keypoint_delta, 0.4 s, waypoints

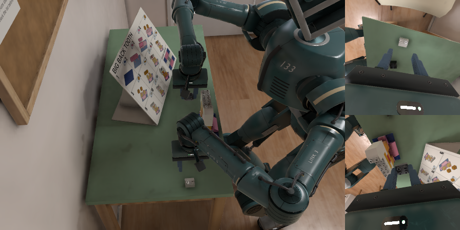R 32 783 769, -1 98 20, -100 -1 -2, 31. L 29 878 539, 0 100 0, -100 0 -6, 51. Base. Camera 1694, -2 76 65, 100 3 0

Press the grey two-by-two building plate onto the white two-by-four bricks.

R563511505491498502514500501 L499533494499500500499501500 B500500500
